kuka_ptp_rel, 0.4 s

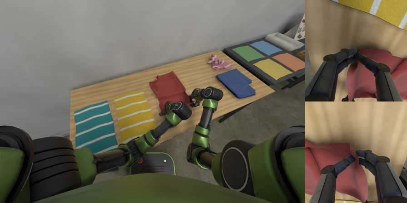R joints 18 6 118 26 -89 147, 519 -309 850, 4 1 -100, -92 -39 -4, 0, tips 0 -9 143, 12 8 145, -12 9 145. L joints -55 16 105 -46 -107 -116, 417 -109 853, 7 3 -100, 87 48 7, 0, tips 0 6 142, 12 -7 145, -12 -7 145. Torso joints 538. Base. Head 0 57. Camera 102 -2 1530, 54 0 -84, 0 -100 0

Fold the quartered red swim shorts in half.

R: PTP_REL {A1 -0.94, A2 4.19, A3 1.03, A4 0.90, A5 -2.56, A6 3.33}
L: PTP_REL {A1 1.42, A2 3.25, A3 1.89, A4 -3.21, A5 -1.00, A6 -5.61}
